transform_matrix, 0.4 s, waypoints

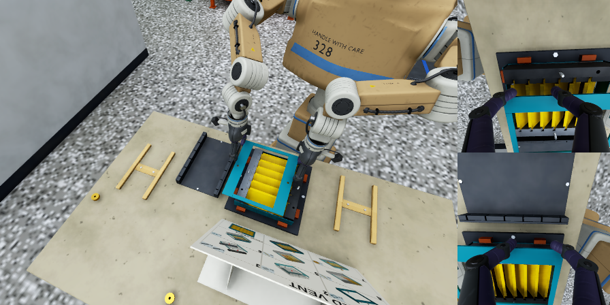R 489 -127 89, -2 6 -100, -97 -26 0, 55, tips 0 -36 146, 0 35 146. L 435 73 88, 2 -7 -100, 96 27 0, 55, tips 0 36 146, 0 -36 146. Base. Camera 875 123 740, -45 -35 -82, -60 80 -1
right matrix: 0.255 -0.967 -0.017 0.489 -0.965 -0.255 0.064 -0.127 -0.066 0.000 -0.998 0.089; gripper: 0.055; thumb: 0.000 -0.036 0.146; index: 0.000 0.035 0.146
left matrix: -0.272 0.962 0.017 0.435 0.960 0.273 -0.069 0.073 -0.071 -0.002 -0.997 0.088; gripper: 0.055; thumb: 0.000 0.036 0.146; index: 0.000 -0.036 0.146
base: 0.000 0.000 0.000

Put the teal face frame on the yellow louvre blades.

right matrix: 0.265 -0.964 -0.022 0.486 -0.960 -0.266 0.083 -0.117 -0.086 -0.001 -0.996 0.089; gripper: 0.056; index: 0.000 0.036 0.146
left matrix: -0.268 0.963 0.022 0.437 0.959 0.269 -0.085 0.063 -0.088 -0.001 -0.996 0.089; gripper: 0.054; thumb: 0.000 0.035 0.147; index: 0.000 -0.035 0.147
base: -0.018 0.036 0.000
